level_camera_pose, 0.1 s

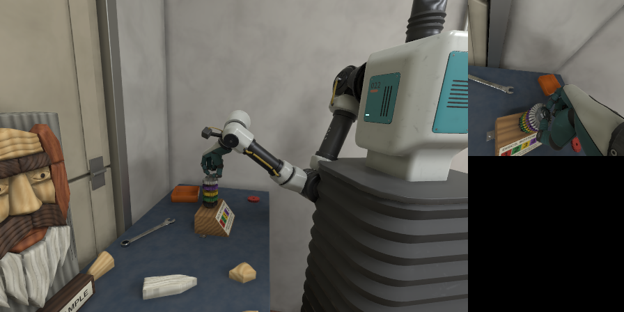R -71 257 765, -3 100 -3, -65 0 76, 12, tips 17 27 107, 17 66 108, 6 43 74, -10 40 66, -22 39 59. Base. Camera 1275, 1 23 97, 100 -4 0
R482564441497600497435500576012t500500500i500500500m500500500r500500500l500500500 B500500500

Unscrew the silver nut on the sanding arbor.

R482565441494600498480501598013t500499500r500500499
